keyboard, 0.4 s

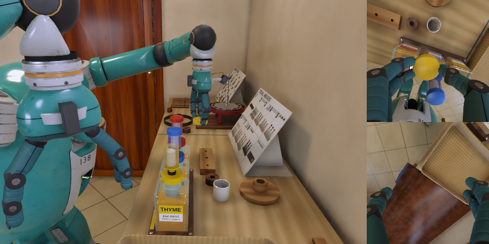R -144 206 293, 0 100 0, 79 0 61, 121, tips 0 -70 146, 12 69 147, -12 68 147. L 54 257 752, 0 100 0, 23 0 -97, 35, tips 0 25 144, 12 -27 146, -12 -27 146. Base. Camera 544, 0 34 94, 100 0 0

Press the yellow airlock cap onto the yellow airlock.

L> a36 r51 s73 x15 thumb 0 1 1
